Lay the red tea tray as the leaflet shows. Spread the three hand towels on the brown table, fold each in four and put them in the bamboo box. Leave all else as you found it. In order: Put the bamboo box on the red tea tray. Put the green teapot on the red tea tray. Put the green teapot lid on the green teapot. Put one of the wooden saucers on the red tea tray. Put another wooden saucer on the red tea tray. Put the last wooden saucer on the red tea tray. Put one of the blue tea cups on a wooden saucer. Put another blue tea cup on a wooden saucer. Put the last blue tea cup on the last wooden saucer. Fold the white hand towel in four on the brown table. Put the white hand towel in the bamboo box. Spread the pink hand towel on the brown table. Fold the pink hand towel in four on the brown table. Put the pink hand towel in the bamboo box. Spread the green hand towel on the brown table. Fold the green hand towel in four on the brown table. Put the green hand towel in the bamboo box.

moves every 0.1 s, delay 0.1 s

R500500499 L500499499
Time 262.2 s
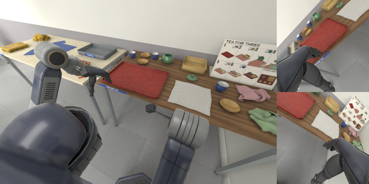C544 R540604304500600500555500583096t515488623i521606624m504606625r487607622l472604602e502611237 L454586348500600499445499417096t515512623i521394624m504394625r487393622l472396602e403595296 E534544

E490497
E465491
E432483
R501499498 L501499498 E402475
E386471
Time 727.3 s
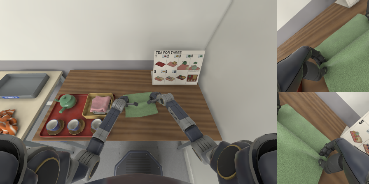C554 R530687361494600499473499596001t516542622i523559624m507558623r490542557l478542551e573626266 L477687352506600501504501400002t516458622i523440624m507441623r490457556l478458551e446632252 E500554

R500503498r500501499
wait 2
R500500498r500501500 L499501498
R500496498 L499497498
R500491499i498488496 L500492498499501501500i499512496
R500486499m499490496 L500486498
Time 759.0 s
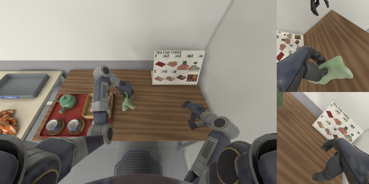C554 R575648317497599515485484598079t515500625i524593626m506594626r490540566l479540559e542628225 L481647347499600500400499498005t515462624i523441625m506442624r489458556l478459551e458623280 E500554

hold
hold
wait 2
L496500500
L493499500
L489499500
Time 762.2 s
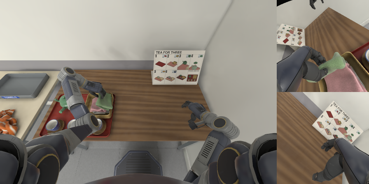C554 R575647317497599515485484598079t515500625i524593626m506594626r490540566l479540559e542628225 L434651349505600500400505497005t515462624i523441625m505442625r489458556l478459551e441618288 E500554

L484508499500500497500
L484508499500500498500
L484508498500500498500
L485509498501500497500
L485509498501500497500
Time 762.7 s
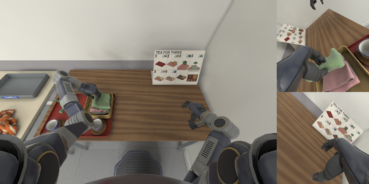C554 R575647317497599515485484598079t515500625i524593626m506594626r490540566l479540559e542628225 L425656349510599500401510497005t515462624i523441625m505442625r489458556l478459551e435616290 E500554

L485509498500500497500
L486510498500500496500
L486511499500500496500
L485511499500500496500
L485510499501500495500
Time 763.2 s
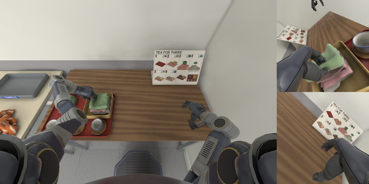C554 R575647317497599515485484598079t515500625i524593626m506594626r490540566l479540559e543628225 L417662349518598500402518497005t515462624i523441625m505442625r489458556l478459551e428612292 E500554

L488509499501500496500i498514495
L490507499500500497500
L493505498500500498500
L496502498
L498500499501500499500
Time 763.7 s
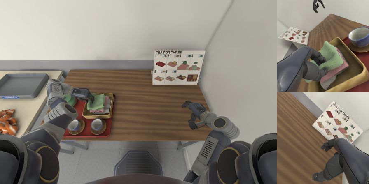C554 R575647317497599515485484598079t515500625i524593626m506594626r490540566l479540559e543628225 L412666348524597500403524497005t515462624i523441626m505442625r489458556l478459551e419605294 E500554

L500499499
hold
hold
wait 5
Lt502479492i498511496m501511495
Lt502484494i499509497m501509497
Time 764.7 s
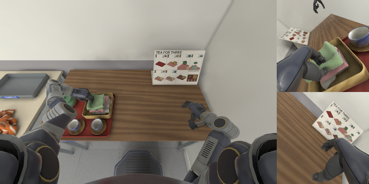C554 R575647317497599515485484598079t515500625i524593626m506594626r490540566l479540559e543628225 L411666348525597501403525497005t515461624i523441626m505442625r489458556l478459551e418605294 E500554

L501498499t501485495i499508497m500508497
Lt500493497i500505498m499504498r500500502l500500502
Lt499501499i500501499m500500499r501502507l501502507
Lt499504500i500499500m500499500r501502506l500501505
Lm500499500r500501503l500501503
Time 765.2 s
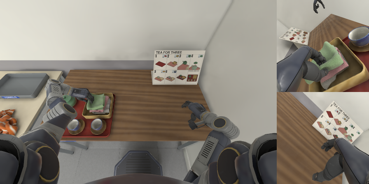C554 R575647317497599515485484598079t515500625i524593626m506594626r490540566l479540559e543628225 L411666348525597501403525497008t515464624i524440625m506441626r490458559l478459554e418605294 E500554

Lr500500502l500500502
Lt500503500i500498500m500497499r500500502
L501498498i499497500m500497499
Lr500500502l500500501
L501499499i500499500r500500502
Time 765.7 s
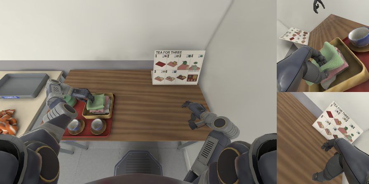C554 R575647317497599515485484598079t515500625i524593626m506594626r490540566l479540559e543628225 L411666348525597501403525497018t515470624i523437626m506437625r490459564l478460558e419605294 E500554

Lt500502500i500498500m500498501
L500498499l501501501
Lm500498500
hold
Lt500503500i500497500m500497500
hold
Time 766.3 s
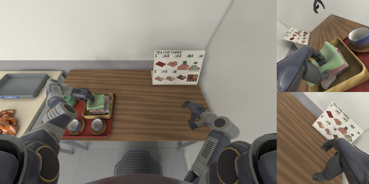C554 R575647317497599515485484598079t515500625i524593626m506594626r490540566l479540559e543628225 L411666348525597501403525497022t515472624i523435626m506435625r490460566l479461560e419605294 E500554

L501498499
hold
Lt500503500i500497500m500497500
hold
hold
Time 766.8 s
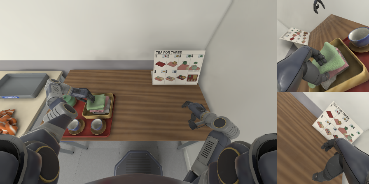C554 R575647317497599515485484598079t515500625i524593626m506594626r490540566l479540559e543628225 L411665348525597501403525497029t515475624i523431626m506431626r490460566l479461560e419605294 E500554

Lm500499500
L500498499t500503500i500497500m500497500
Lm500497500
hold
hold
Lt501503500i500497500m500497500
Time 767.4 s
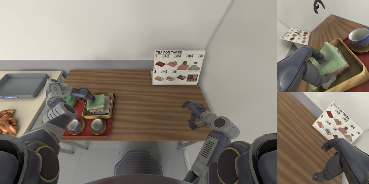C554 R575647317497599515485484598079t515500625i524593626m506594626r490540566l479540559e543628225 L411665348525597501403525497038t514480624i523426626m506426626r490460566l479461560e419605294 E500554

L501498499
hold
Lt500501500
hold
hold
L500495498500500501500t500501500i500499500m500499500
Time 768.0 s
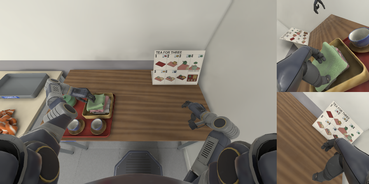C554 R575647317497599515485484598079t515500625i524593626m506594626r490540566l479540559e543628225 L411665348525597501403525497044t515483624i523424626m506424626r490460566l479461560e419605294 E500554

L501491498
L502486499500500502500t500501500
L502482499499500504500t500502500i500498500m500498500
L502480499499500504500
L503479499500500504500t500502500
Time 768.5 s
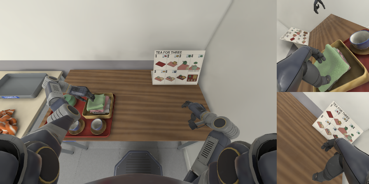C554 R575647317497599515485484598079t515500625i524593626m506594626r490540566l479540559e543628225 L411659348521598501402521497046t515484624i523422626m506422626r490460566l479461560e422607294 E500554

L506481499500500504500
L509484499499500504500t500502500i500498500m500499500e499507491
L513487500500501504500e495509487
L517491499500501503500t500502500m500498500e499509489
L521493500500500503500e506508493
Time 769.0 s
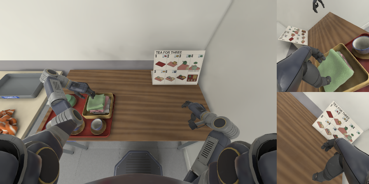C554 R575647317497599515485484598079t515500625i524593626m506594626r490540566l479540559e542629225 L414651348514599500401514497050t515486624i523420626m506421626r490460566l479461560e424611290 E500554

L523495500500500503500t500502500i500498500m500498500
L523496500500500503500
L523496499500500503500t500502500i500498500m500498500
L523496499500500503500
L523497500500500503500i500498500m500498500
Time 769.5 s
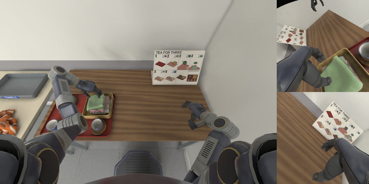C554 R575648317497599515485484598079t515500625i524593626m506594626r490540566l479540559e542628225 L426648349507600500400507497055t515489624i523418626m506418626r490460566l479461560e429616287 E500554

L523498500500500503500t500501500i500499500
L523498499500500503500t500501500i500499500
L523500499500500503500t500501500
L522501500500500503500
L522502499500500503500
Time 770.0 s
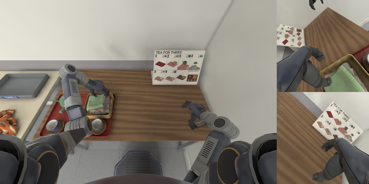C554 R575648317497599515485484598079t515500625i524593626m506594626r490540566l479540559e542628225 L438647349500600500400500497058t515490625i523416626m506416626r490460566l479461560e435619285 E500554

L522503499500500503500
L522505499500500504500
L522507499500500504500
L522507499500500503500
L522506499500500503500
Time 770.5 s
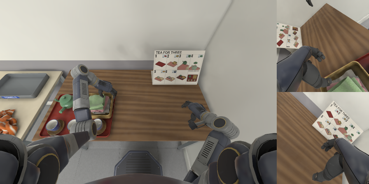C554 R575648317497599515485484598079t515500625i524593626m506594626r490540566l479540559e542628225 L450650349493600499400493497059t515490625i523416626m506416626r490460566l479461560e440621283 E500554

L522507499500500504500
L521507499500500504500
L519505499
L515504499501500502500
L510503499
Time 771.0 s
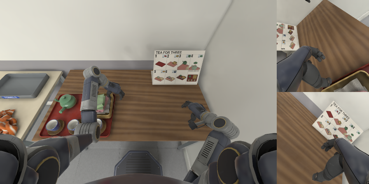C554 R575648317497599515485484598079t515500625i524593626m506594626r490540566l479540559e542628225 L460653349487599499401487498059t515490625i523416626m506416626r490460566l479461560e444623281 E500554

L507502499500500501500
L504501499
hold
hold
hold
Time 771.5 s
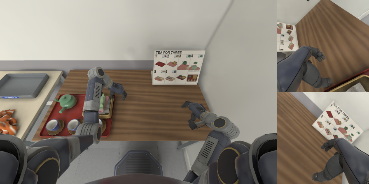C554 R575648317497599515485484598079t515500625i524593626m506594626r490540566l479540559e542628225 L465655349485599499401485497059t515490625i523416626m506416626r490460566l479461560e445623281 E500554

hold
hold
L499499499
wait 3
L499503499
L499506499
L499510499
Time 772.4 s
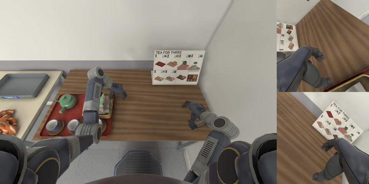C554 R575648317497599515485484598079t515500625i524593626m506594626r490540566l479540559e542628225 L464656349485599499401485497059t515490625i523416626m506416626r490460566l479461560e445623281 E500554

L499513499
L499516499
L499517499
L498517499
L498517499
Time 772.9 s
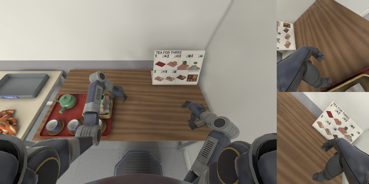C554 R575648317497599515485484598079t515500625i524593626m506594626r490540566l479540559e542628225 L464664349485599499401485497059t515490625i523416626m506416626r490460566l479461560e445624279 E500554

L499517499
L499517499501500501500
L499517500
L499517500
L499515499
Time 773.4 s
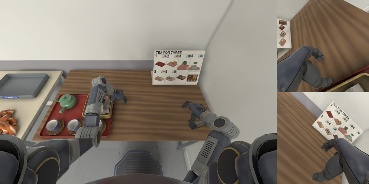C554 R575648317497599515485484598079t515500625i524593626m506594626r490540566l479540559e542628225 L463674350485599499401485497059t515490625i523416626m506416626r490460566l479461560e445625277 E500554

L499512499
L500508499
L500505499
hold
hold
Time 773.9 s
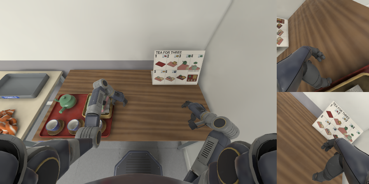C554 R575648317497599515485484598079t515500625i524593626m506594626r490540566l479540559e542628225 L463679350485599500401485497059t515490625i523416626m506416626r490460566l479461560e445625277 E500554

L500500499
hold
hold
L499499499
L498499499
L497499499
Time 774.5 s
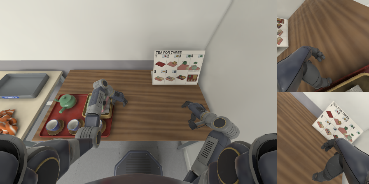C554 R575648317497599515485484598079t515500625i524593626m506594626r490540566l479540559e542628225 L463679350485599500401485497059t515490625i523416626m506416626r490460566l479461560e445625277 E500554

L496499499
L495499499
L494500499
L494500499
L494500499t500501500
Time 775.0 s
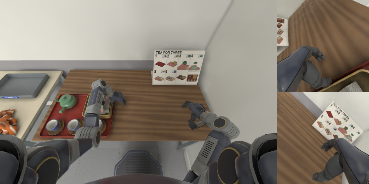C554 R575648317497599515485484598079t515500625i524593626m506594626r490540566l479540559e542628225 L460679349485599500401485497058t515490625i523416626m506416626r490460566l479461560e444625277 E500554

L494500499500500499500
L494500499
L494500499
L494500499
L495499499t500502500
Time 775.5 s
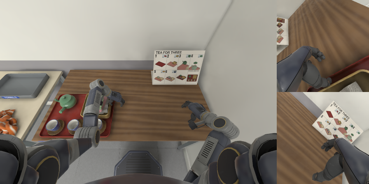C554 R575648317497599515485484598079t515500625i524593626m506594626r490540566l479540559e542628225 L458679349485599500401485497058t515490625i523416626m506416626r490460566l479461560e443625277 E500554

L496499499
L497499499
L498500499
hold
hold
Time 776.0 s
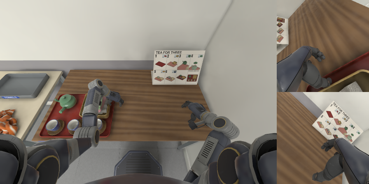C554 R575648317497599515485484598079t515500625i524593626m506594626r490540566l479540559e542629225 L456679349485599500401485497059t515490625i523416626m506416626r490460566l479461560e443625277 E500554

L503498499
L507496499t501502500
L512493499t501500500
L515490498500499500500t500501500i500498500m500498500
L515487496500496499500t499500500
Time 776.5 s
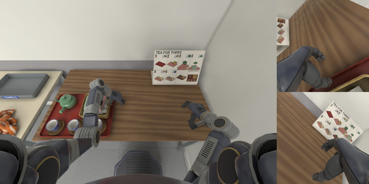C554 R575648317497599515485484598079t515500625i524593626m506594626r490540566l479540559e542629225 L460677349485599500401485497060t515492625i523416626m506416626r490460566l479461560e444625277 E500554

L514484494501493497500t500501500i500498500m500497500
L512482492501491497500t500501500
L511481491501491497500t500502500i500498500m500498500
L511481491500490496500
L511482491500490496500t500503500i500497500m500498500
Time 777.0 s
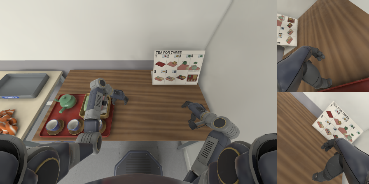C554 R575648317497599515485484598079t515500625i524593626m506594626r490540566l479540559e542628226 L467668346490599499402490483065t515493625i524413626m507413626r490460566l479461560e446627272 E500554

L510483491500490497500
L510484490501490497500t500503500i500498500m500498500
L510487488502489496500
L510489487502488496500t500502500i500498500m500498500
L510491486502488496500
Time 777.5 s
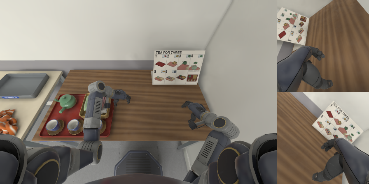C554 R575648317497599515485484598079t515500625i524593626m506594626r490540566l479540559e542629225 L473660341497600500407497463071t515496625i524410626m507410626r490460566l479461560e448630263 E500554

L510494485503488496500t500502500i500498500m500498500
L510495484503488496500
L509495484503488496500t500502500i500498500m500498500
L510495484503488496500
L510495484503488496500t500502500i500498500m500498500
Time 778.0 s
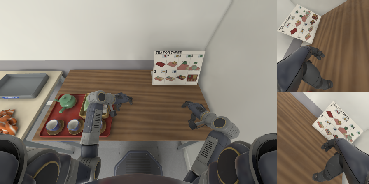C554 R575648317497599515485484598079t515500625i524593626m506594626r490540566l479540559e542629226 L478657333504600505418506443076t515499625i524408626m507408626r490460566l479461560e448632248 E500554

L510495484503488496500
L510495484503487496500t500502500i500498500m500497500
L510495484503487496500
L510495484503488496500t500502500i500498500m500498500
L510495484503488496500
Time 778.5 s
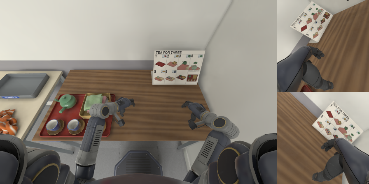C554 R575648317497599515485484598079t515500625i524593626m506594626r490540566l479540559e542629226 L484654326509599512435515425081t515502625i524405626m507405626r490460566l479461560e447631231 E500554

L510496484503488496500t500502500i500498500m500498500
L510495484503488496500
L510495484503488496500t500502500i500498500m500498500
L510495484503488496500
L510496485503488496500i500499500m500498500
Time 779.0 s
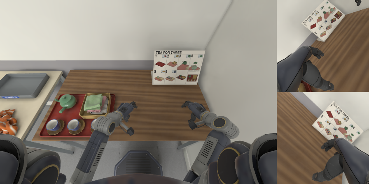C554 R575648317497599515485484598079t515500625i524593626m506594626r490540566l479540559e542629226 L489652318512597519453522415086t515504625i524403626m507403626r490460566l479461560e444626217 E500554

L509496486503489496500
L507496489503491497500t500501500i500499500
L505497492502494498500
L503498494501496498500e500496493
L501499497
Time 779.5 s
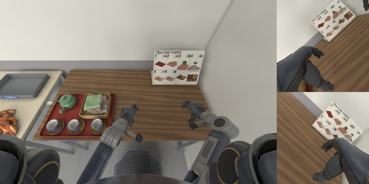C554 R575648317497599515485484598079t515500625i524593626m506594626r490540566l479540559e542629226 L494650312514596526470529409090t515506624i524401626m507401626r490460566l479461560e445621206 E500554

hold
L500500499
hold
hold
hold
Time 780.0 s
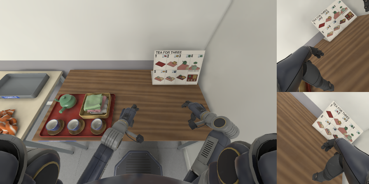C554 R575647317497599515485484598079t515500625i524593626m506594626r490540566l479540559e542629226 L494650312515595527472530409090t515506624i524401626m507401626r490460566l479461560e444620205 E500554

hold
hold
hold
hold
hold
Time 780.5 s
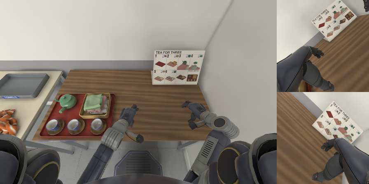C554 R575647317497599515485484598079t515500625i524593626m506594626r490540566l479540559e542629226 L494650312515595527472530409090t515506624i524401626m507401626r490460566l479461560e444620205 E500554

done
